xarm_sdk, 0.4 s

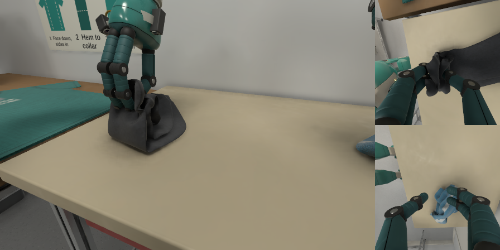R 427 -80 976, 0 1 -100, 100 -1 0, 36, tips 0 -27 146, 12 26 146, -12 26 147. L 405 223 864, -39 2 -92, 92 -9 -39, 3, tips 0 12 146, 12 -8 147, -12 -7 147. Base. Head 22 26. Camera 183 34 953, 84 33 -43, 37 -93 0
right.set_servo_cartesian([426.5, -80.5, 976.0, -179.8, -0.5, 89.6])
right.set_gripper_position(244)
right.move_thumb(0.0, -27.2, 145.5)
right.move_index(11.5, 26.2, 146.5)
right.move_middle(-11.5, 26.2, 146.6)
left.set_servo_cartesian([405.2, 223.4, 863.8, -156.9, 1.0, 84.9])
left.set_gripper_position(17)
left.move_thumb(0.0, 12.1, 146.0)
left.move_index(11.5, -7.9, 147.2)
left.move_middle(-11.5, -7.2, 147.3)
base.move(0.0, 0.0, 0.0)
head.move(21.8, 25.7)

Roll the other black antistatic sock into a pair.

right.set_servo_cartesian([426.6, -80.5, 975.7, -179.7, -0.6, 89.6])
right.move_thumb(0.0, -27.9, 145.4)
right.move_index(11.5, 27.1, 146.9)
right.move_middle(-11.5, 26.6, 146.9)
left.set_servo_cartesian([429.6, 227.7, 862.8, -144.6, 0.4, 96.0])
left.set_gripper_position(0)
left.move_thumb(0.0, -2.2, 139.8)
left.move_index(11.5, 3.0, 142.2)
left.move_middle(-11.5, 4.1, 142.3)
